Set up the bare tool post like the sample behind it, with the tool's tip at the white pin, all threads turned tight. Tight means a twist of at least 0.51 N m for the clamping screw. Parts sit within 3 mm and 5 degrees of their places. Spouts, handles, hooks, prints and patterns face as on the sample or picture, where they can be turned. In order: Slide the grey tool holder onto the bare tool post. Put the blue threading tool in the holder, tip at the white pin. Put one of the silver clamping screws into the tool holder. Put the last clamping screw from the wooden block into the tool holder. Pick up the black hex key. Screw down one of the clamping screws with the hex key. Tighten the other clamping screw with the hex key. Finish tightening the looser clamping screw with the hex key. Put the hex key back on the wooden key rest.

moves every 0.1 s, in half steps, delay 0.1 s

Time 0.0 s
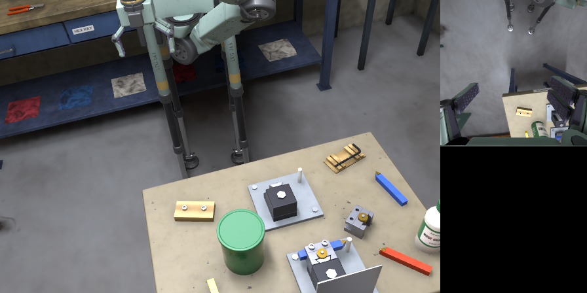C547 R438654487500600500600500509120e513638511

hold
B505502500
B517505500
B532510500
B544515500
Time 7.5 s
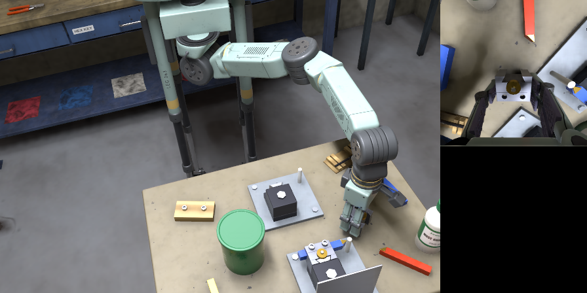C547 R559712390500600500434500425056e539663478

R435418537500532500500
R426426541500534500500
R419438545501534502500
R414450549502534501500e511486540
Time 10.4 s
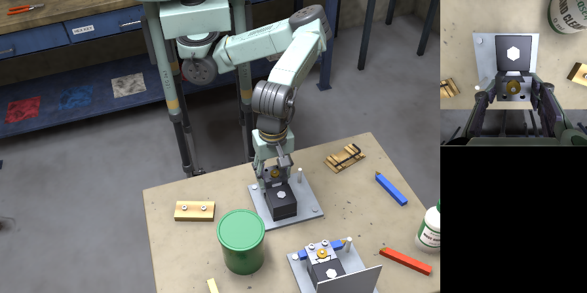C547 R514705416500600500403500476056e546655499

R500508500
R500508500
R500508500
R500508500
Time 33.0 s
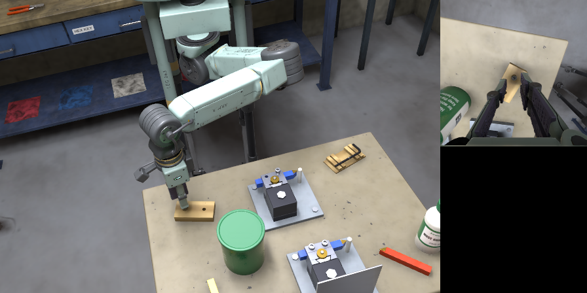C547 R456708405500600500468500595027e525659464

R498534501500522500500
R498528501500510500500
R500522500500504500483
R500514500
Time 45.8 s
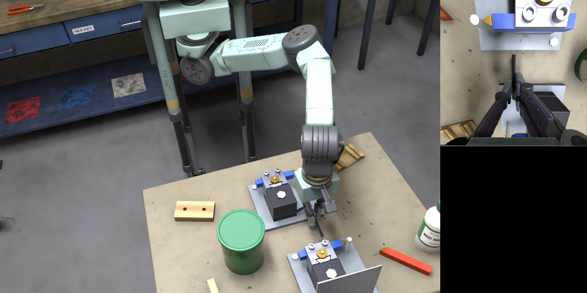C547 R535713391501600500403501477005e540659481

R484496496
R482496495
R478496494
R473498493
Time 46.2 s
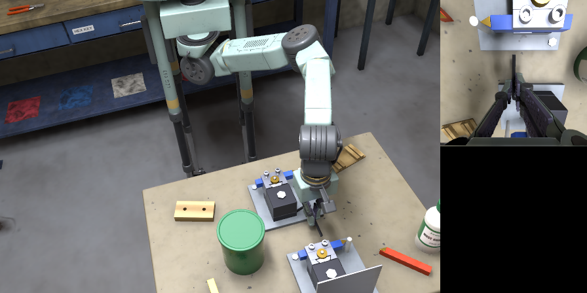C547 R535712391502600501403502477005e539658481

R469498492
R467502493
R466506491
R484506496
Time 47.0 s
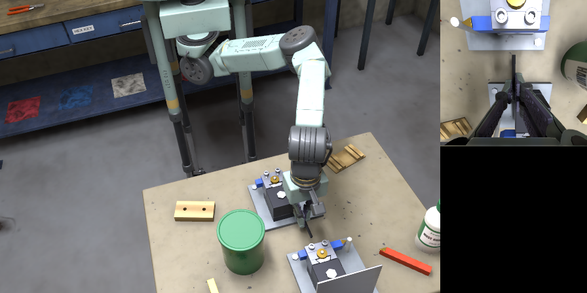C547 R529712390500600500403500477005e538658479

hold
R502502501
R507502502
R509502502
R509500502
R507494502
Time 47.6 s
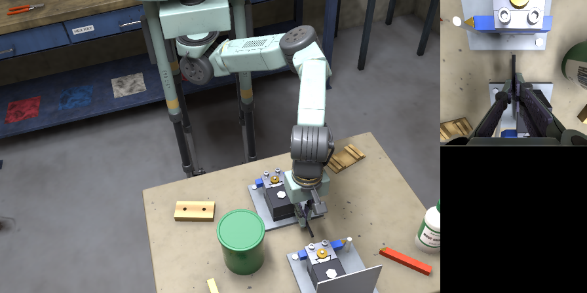C547 R530712390499600500403499477005e538658480

R507484502
R502472501
R500464500
R499450498
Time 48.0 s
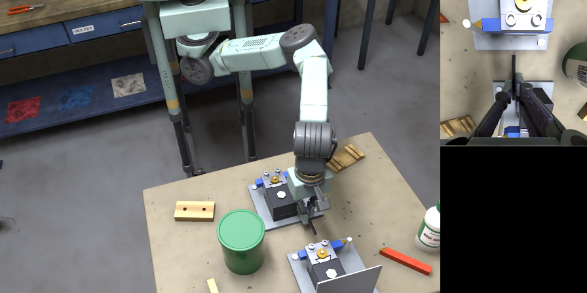C547 R531707391500600500403500477005e538656480

R499438502502494499500
R497426518502466499500e489478505
R493426535500432500500e499474525
R488446563500408500500e521482554
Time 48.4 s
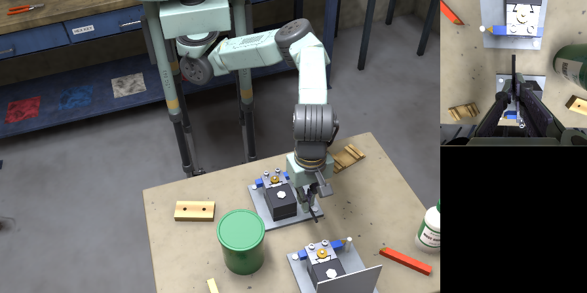C547 R530694393500600500408500461005e536651482

R482472586502400499500e535494573
R482494592502402501500e539504581
R482508586502408501500e537516575
R488516568501428502500e529514560
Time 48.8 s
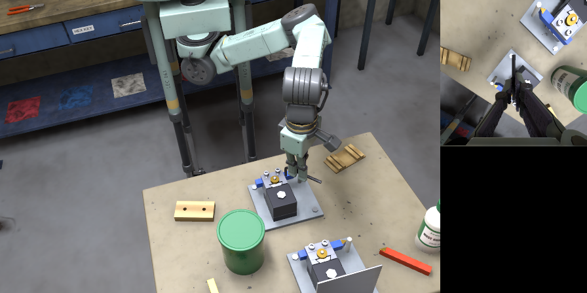C547 R527689410500600500456500410005e544651498

R491520544501452502500
R496518522502470501500
R498514509502482501500
R501508502
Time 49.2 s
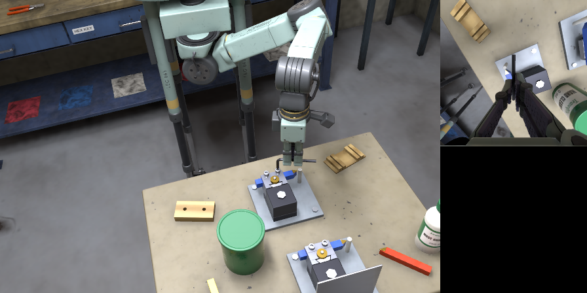C547 R526692418500600500487500401005e546651504

R502506499
R499504498500506500500
R499502496500510500500
R499502496500512500500
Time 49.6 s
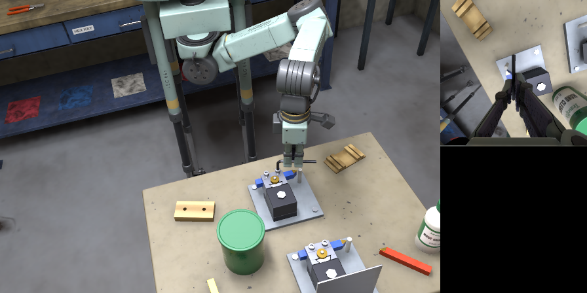C547 R526693418499600500487500401005e546652504

R499502498500510500500
R499502498500512500500
R499504496500512500500
R499504498500508500500
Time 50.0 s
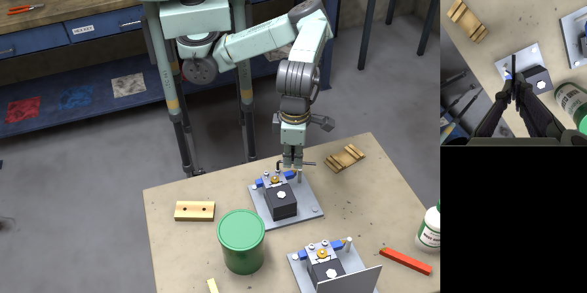C547 R526693417499600500478500402005e546653503

hold
hold
R500502500500498500500
R501502504499488498500
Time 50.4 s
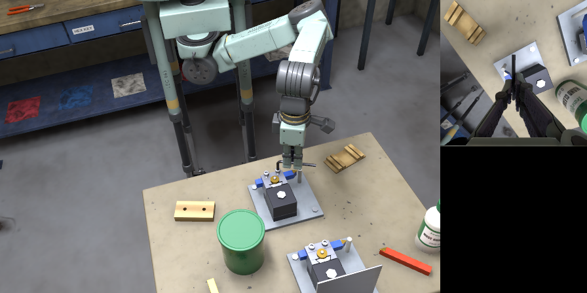C547 R526693417499600500476500403005e546653503

R502500506499478496500
R503500503
R502500501500500500500
R501502498500512500500
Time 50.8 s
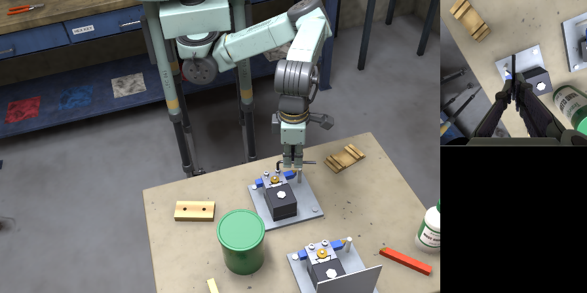C547 R526693418500600500486500401005e546652504

R501504498499514498500
R500504500501504498500
R501504502502490499500
R499502504500482500500
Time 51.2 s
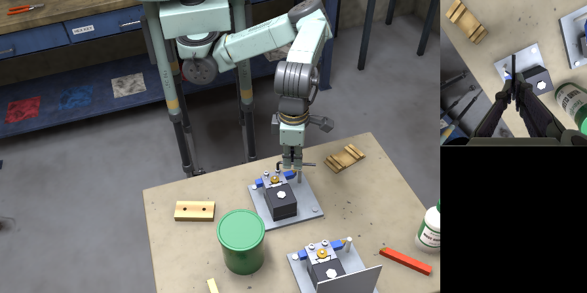C547 R526694418500600500483500401005e546652504

R499502504500484500500
R498502501499498498500
R497502497502510499500
R499502496500518500500
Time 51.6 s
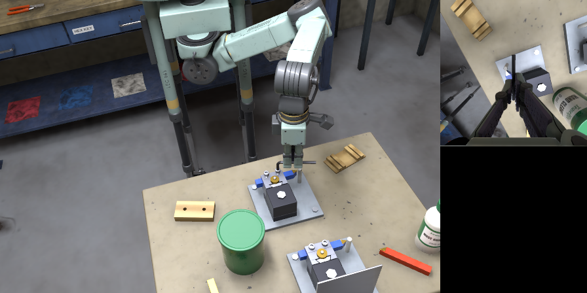C547 R526694418501600500486500401005e546652504

R499502496500520500500
R498502494500524500500
R498502492502526499500
R498502494500518500500
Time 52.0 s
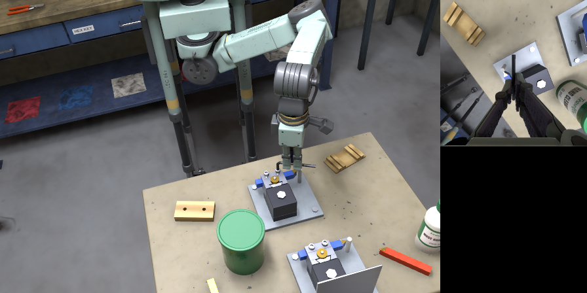C547 R526694417501600500471500404005e546653502

R499502498500508500500
hold
hold
R494502487500544500500
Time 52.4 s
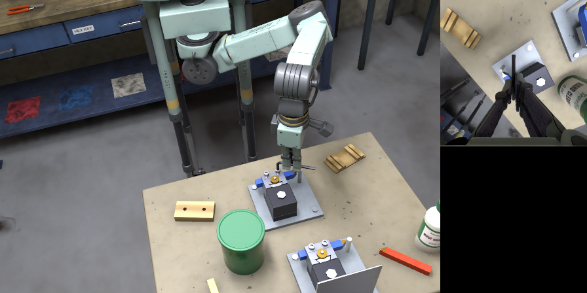C547 R525694416500600500468500405005e546654502

R487502475499590498500
R479502470499608498500
R475502476498608501500
R470502483498608501500
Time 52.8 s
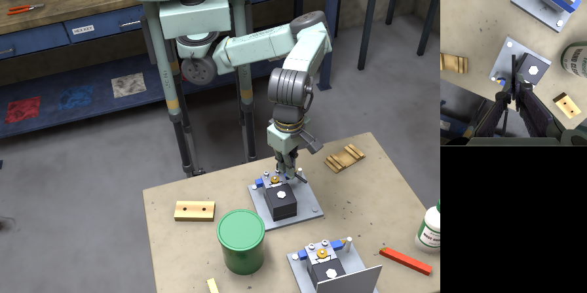C547 R521694411501600500414501449005e546659494

R468502488498610501500
R467502495498608501500e497504488
R467502501499608502500e498502494
R467502509499610502500
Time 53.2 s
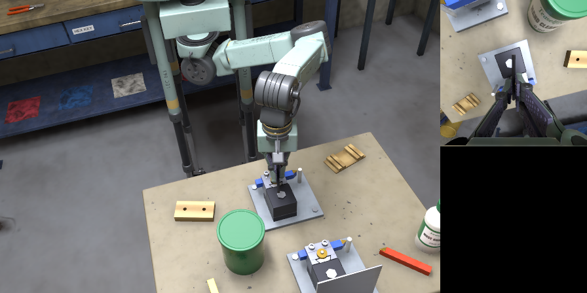C547 R515694411500600499404501527005e545661491

R471502514501610502500e503504503
R474502520501608502500e505502511
R480502524499608502500e507500517
R485502529499612502500e508500521
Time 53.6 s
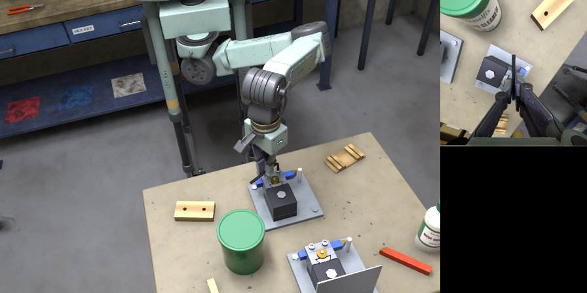C547 R509694415500600500453500588005e546662493

R492502531501608502500e509498525
R497502534500610500500e509502526
R503502532500610500500e509496533
R510502530501610502500e510504528
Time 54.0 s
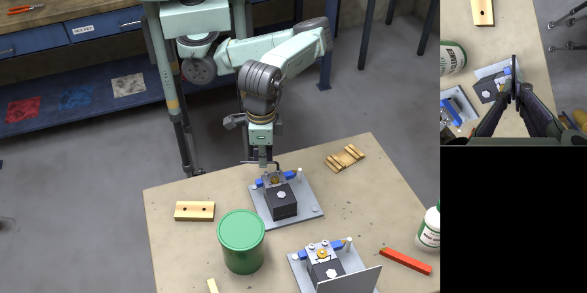C547 R508694422500600500529500596005e548661498

R518500528502610501500e508498529
R523502523502610499500e507502527
R526502520500612500500e507500527
R531502514500612500500e505498526
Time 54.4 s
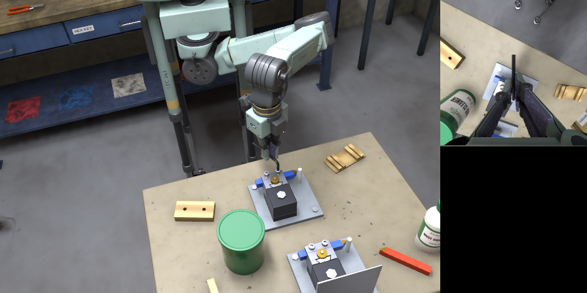C547 R512694427499600501585500553005e550661503

R529502508502602499500e503498518
R519502503501566498500e502502508
hold
R500502500500504500500
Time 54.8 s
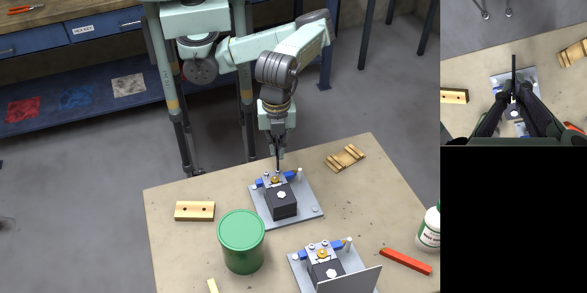C547 R517694428500600501600500498005e551662507

hold
hold
R498492499502496499500
R496486499502484499500
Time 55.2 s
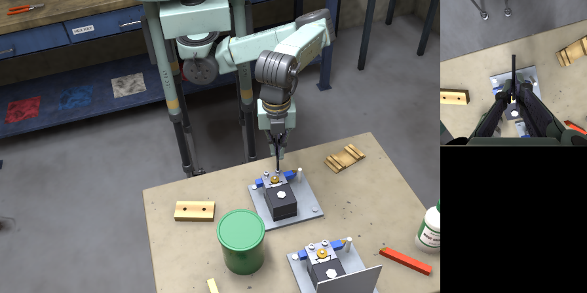C547 R517694428500600501600500498005e551661506

R484488496500446500500
R473494493500406500500
R468498488501386502500
R470498481498386501500e483470490
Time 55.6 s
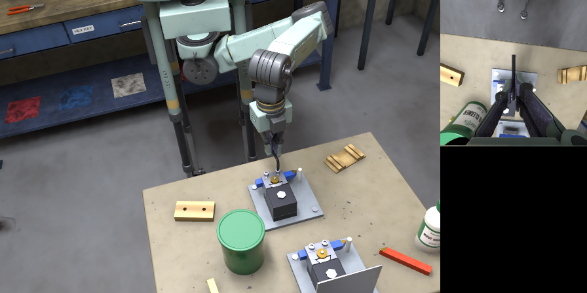C547 R512692427499600502585500552005e547654506

R476498473498382501500e486482481
R481500468500382500500e488490472
R488500466500382500500e493504467
R496500464500378500500e495510466
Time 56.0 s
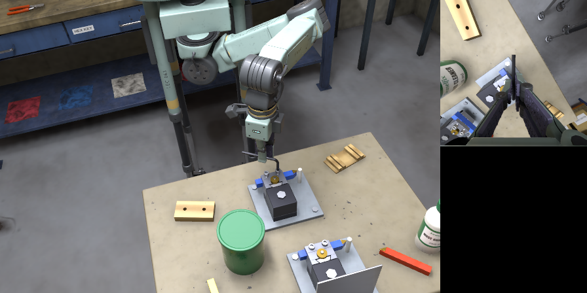C547 R508692421499600501516500599005e545652501

R504500463500378500500e494506472
R513500465500380500500e494500477
R521500469498382499500e494498485
R526500474498382499500e495500491
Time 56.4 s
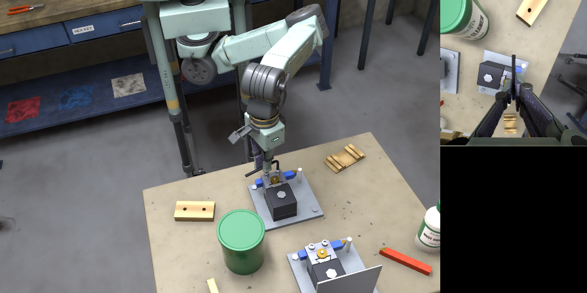C547 R510692413499600499434500575005e543652496

R530500479500380500500e498502494
R534500487500380500500e501502498
R536500496500380500500e504502505
R537500504500382500500e502494514
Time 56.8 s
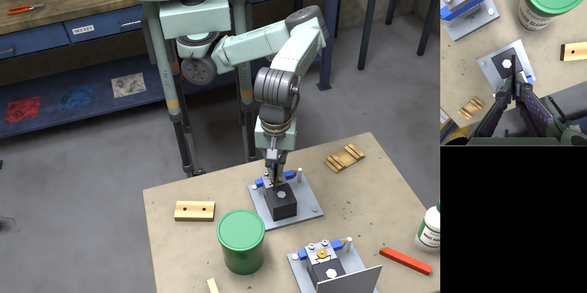C547 R517692410500600499400500498005e543653495

R534500511499382498500e505498517
R532500518499380498500e504492524
R527500524500382500500e509502525
R523498529500378500500e506496529
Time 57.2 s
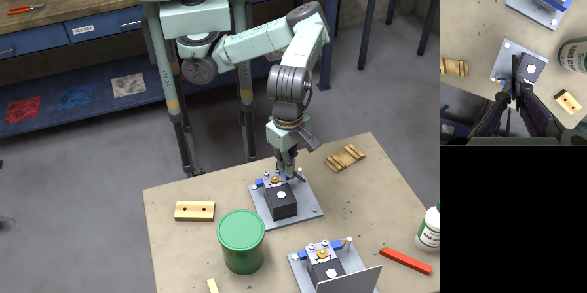C547 R524692414501600499437500422005e545652500

R513500534500380500500e510502528
R506500538502382499500e512508528
R498500536502382501500e509508526
R493500533501384502500e510512520
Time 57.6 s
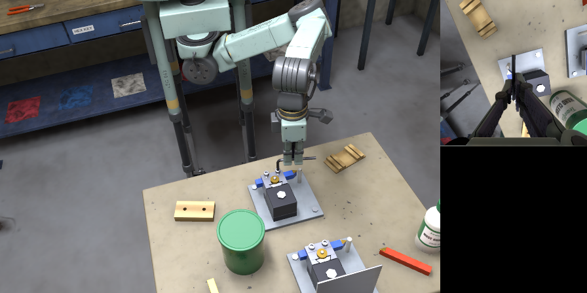C547 R526692420502600500508500400005e546652504

R491502521500422500500e508510514
R496506509500468500500e505506505
R498508501
R501506498
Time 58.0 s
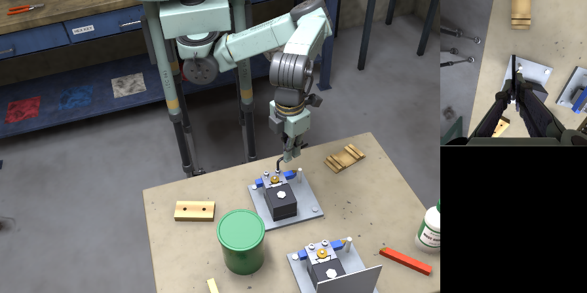C547 R525693424501600501552500415005e548654508

R502504499500502500500
R500502500500502500500
R500502500500504500500
R501502498500508500500
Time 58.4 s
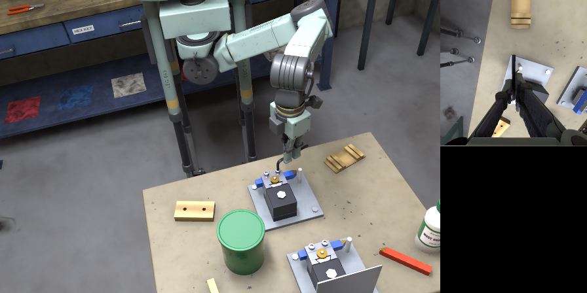C547 R525694424501600501550500414005e548655508

hold
hold
hold
R504502484499544498500
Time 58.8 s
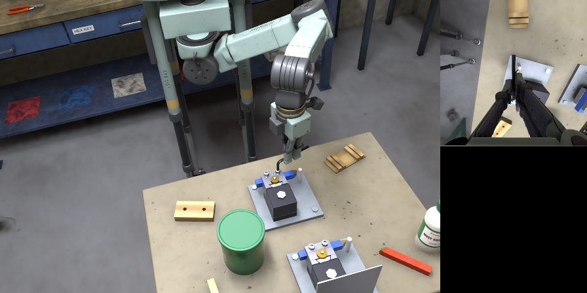C547 R525694424501600501548500412005e548655507

R508502471499590498500
R504504463500608500500
R501502465500608500500
R493502467498610501500e494510471
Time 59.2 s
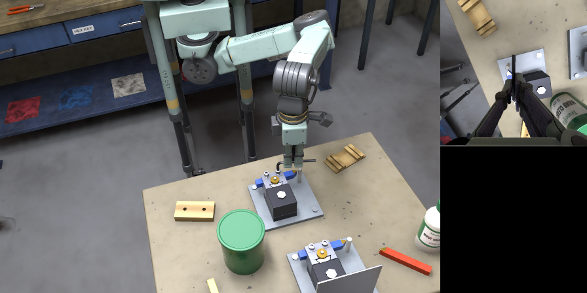C547 R526694417502600501478501402005e549661499

R485502469498610501500e493504475
R480502472498610501500
R475502476498610501500e492500479
R470502483498608501500e494498487
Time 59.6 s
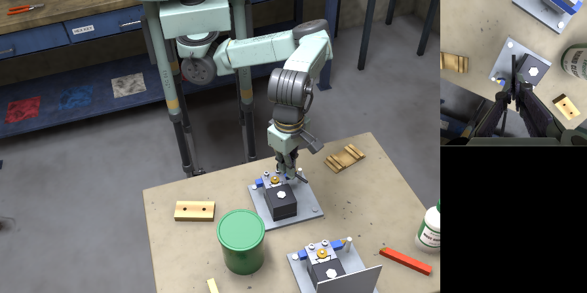C547 R522694411501600500415501448005e547662493

R468500488498610501500e498510486
R465500495499610502500e498502492
R465502501499610502500e498498499
R467500509499608502500e502506501
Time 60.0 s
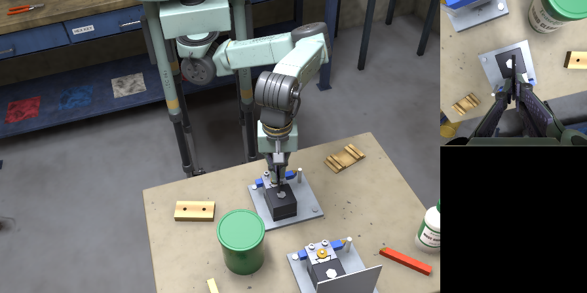C547 R515694411500600499403501526005e546661491

R471502514499608502500e502498508
R473502522501610502500e505502509
R478502527501610502500e504496515
R483500530501612502500e509504516
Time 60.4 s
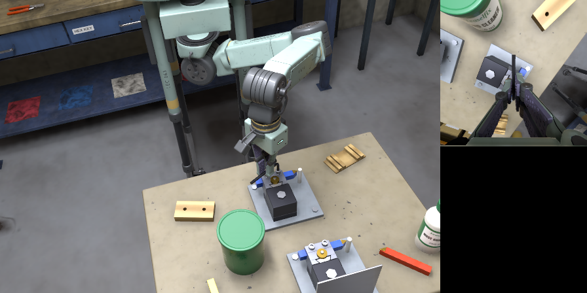C547 R510694414500600499443500582005e546662492

R490500532501608502500e509498525
R496500532501608502500e511506524
R503500534501610502500e508498529
R511500532500612500500e508498529
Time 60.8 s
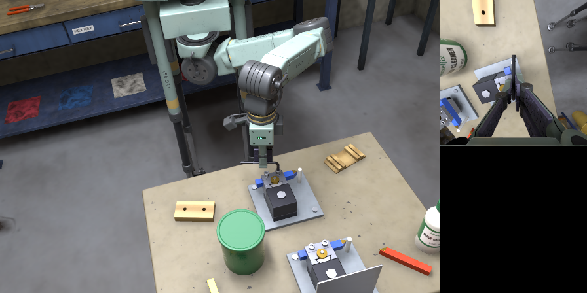C547 R509694422499600500529500596005e549662498

R516502529502610499500e506494529
R521502525502610499500e506494528
R526500520502610499500e506502523
R531500514502610499500e504498522
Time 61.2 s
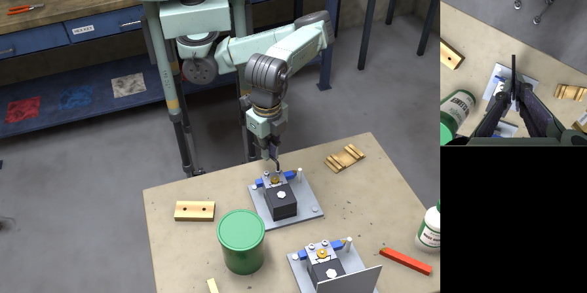C547 R513694427499600501589500546005e550661504

R531500508502604499500e504504515
R519502503500564500500e504506505
R508500500500526500500
hold
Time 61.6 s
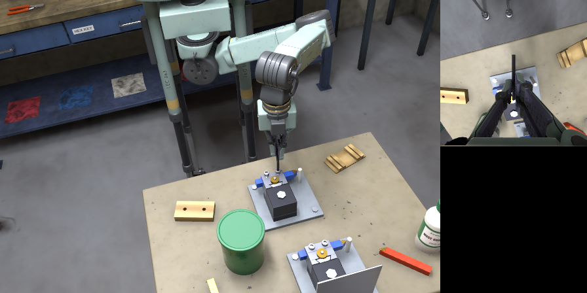C547 R517694428500600501600500498005e551662506

hold
R498494501500496500500
R494488500500484500500
R483488498500446500500
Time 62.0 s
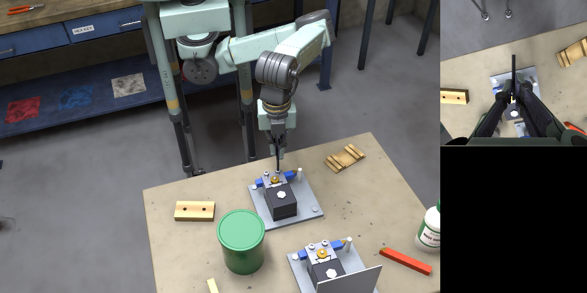C547 R517693428500600502600500503005e550661506

R471494493500408500500
R470498488500390500500e476446504
R470498481500384500500e481466491
R477498475498382501500e488488478
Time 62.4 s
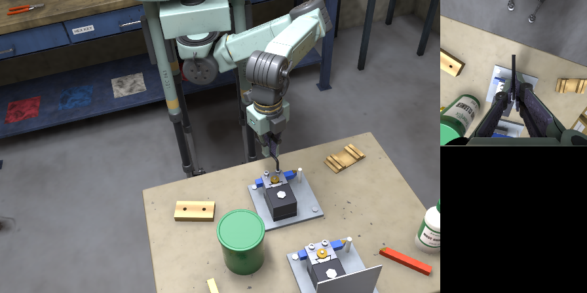C547 R511692426499600502572499570005e546652506

R481500468498384501500e492500471
R488500464500380500500e493500467
R496500464500382500500e491500469
R505502465500382500500e494506472
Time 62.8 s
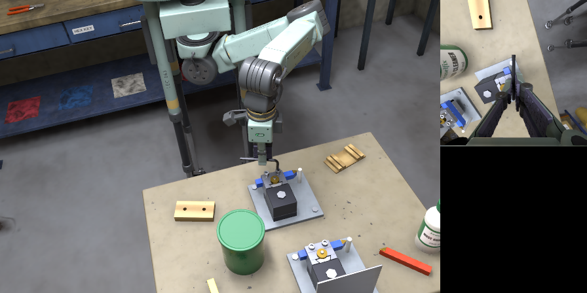C547 R508692420498600501504500600005e545652501

R511500466500382500500e492498479
R521500469499382498500e495502483
R526500474499380498500e493496490
R532500481498380501500e498502494
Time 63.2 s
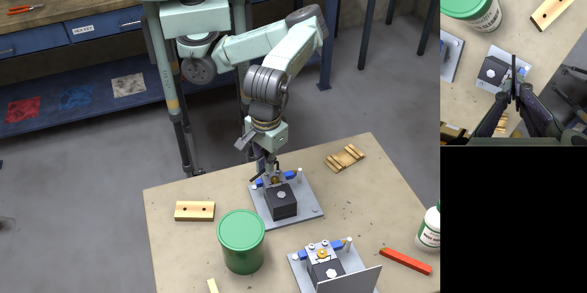C547 R512693412499600499419500559005e543652495

R534498487498382499500e500500500
R536500494499380498500e505506503
R536500502500380500500e501494512
R534500511500382500500e507502517
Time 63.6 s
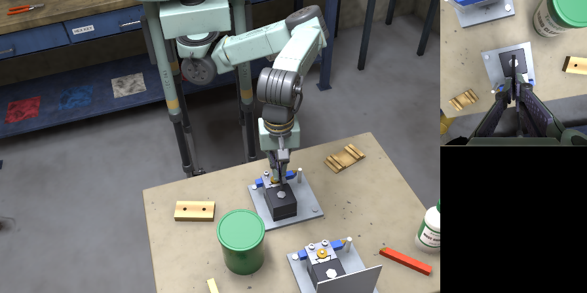C547 R519693410500600499403500476005e543652496

R533498520500382500500e506498523
R528500526500382500500e509500526
R523500529500380500500e506494529
R513500534500382500500e508500529
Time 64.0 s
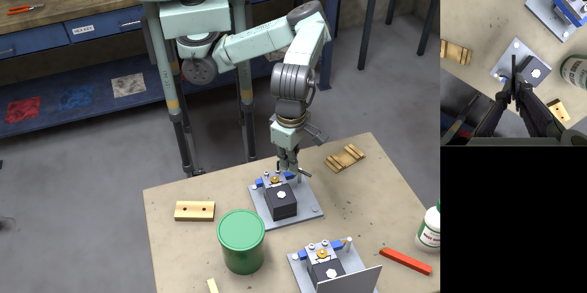C547 R525692415501600499455499410005e545652501

R506500538502380499500e508502529
R498500536502380499500e509506525
R490500532500388500500e511514518
R491502521500422500500e511518511
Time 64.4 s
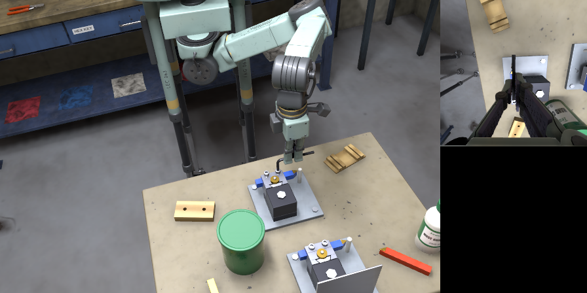C547 R525692423502600500538499407005e547653507

R496506509501464502500
R500508500
hold
R500502500500502500500
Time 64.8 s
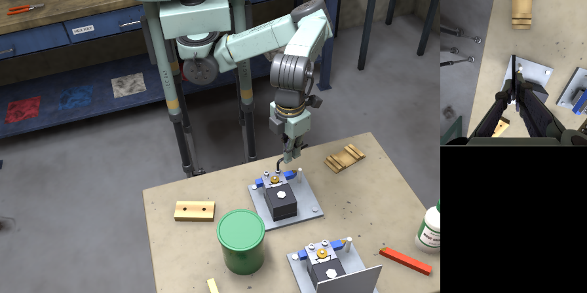C547 R525694424501600501552500415005e548655507

R500502500500504500500
R500504500500506500500
R501502498500508500500
hold
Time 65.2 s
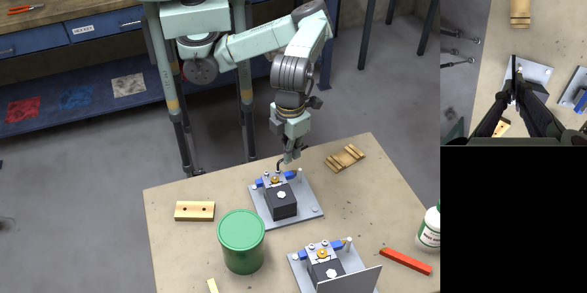C547 R525694424501600501549500413005e549656507

hold
hold
R505502486500546500500
R508504471500590500500
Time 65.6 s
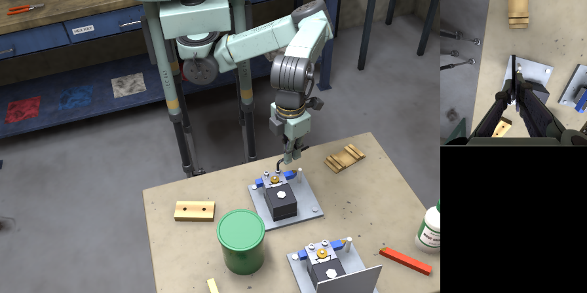C547 R525694423501600501545500411005e549656507

R504504463500608500500
R498502463498610501500e499520467
R491502467498610501500e494506472
R485502469498610501500e494508472
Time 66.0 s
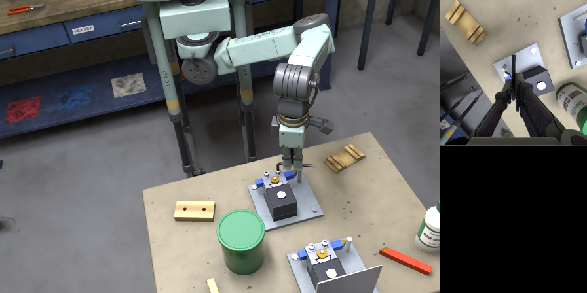C547 R525695415501600500460501409005e548661498

R480500472498610501500e494512472
R475500476498610501500e492500479
R470500483498608501500e494500485
R468502488498610501500e496504485
